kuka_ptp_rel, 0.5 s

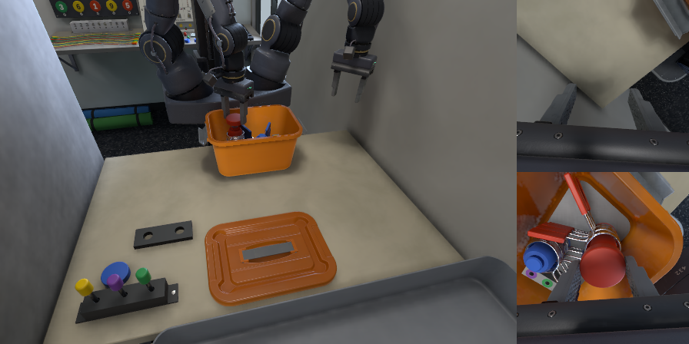R joints -60 35 -26 128 -3 32 91, 288 -33 148, 0 0 -100, -79 -61 0, 54. L joints 13 10 3 118 -26 51 -48, 360 302 207, 0 0 -100, -81 -59 0, 65. Torso joints 526. Base. Camera 1025 -209 557, -72 25 -64, 32 95 1

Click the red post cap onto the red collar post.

R: PTP_REL {A1 0.94, A2 1.18, A3 0.35, A4 0.41, A5 0.20, A6 -1.71, A7 -0.51}
R: GRIP(43.9)
